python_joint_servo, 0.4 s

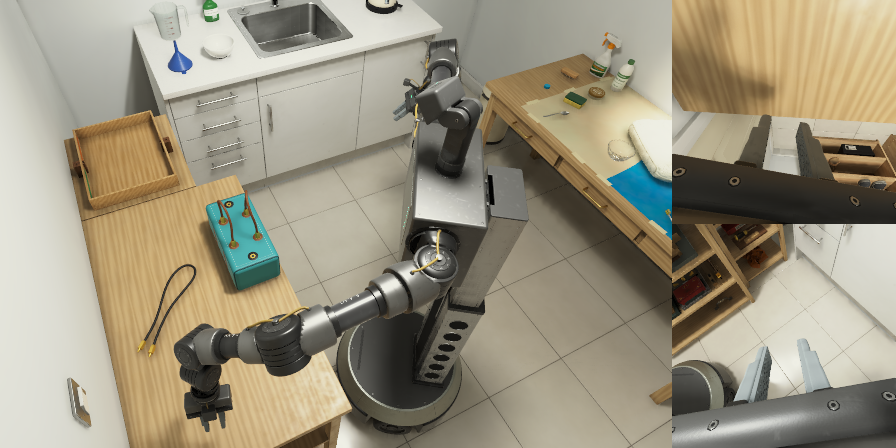R joints 15 96 -124 67 64 22 -73, 171 -776 119, 64 9 -77, 15 -99 0, 30. L joints 94 41 -132 60 -68 8 -136, 554 573 118, -10 30 -95, -93 -38 -2, 30. Torso joints 830. Base. Camera 241 893 1428, 6 -62 -78, -99 -15 4
right.servo_j([0.269, 1.681, -2.160, 1.173, 1.126, 0.387, -1.276])
right.gripper.move(0.030)
left.servo_j([1.645, 0.716, -2.305, 1.054, -1.195, 0.131, -2.377])
left.gripper.move(0.030)
torso.move(0.830)
base.move(0.000, 0.000, 0.000)

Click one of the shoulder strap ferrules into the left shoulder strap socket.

right.servo_j([0.270, 1.679, -2.162, 1.170, 1.128, 0.386, -1.273])
left.servo_j([1.588, 0.678, -2.335, 0.947, -1.165, 0.163, -2.436])
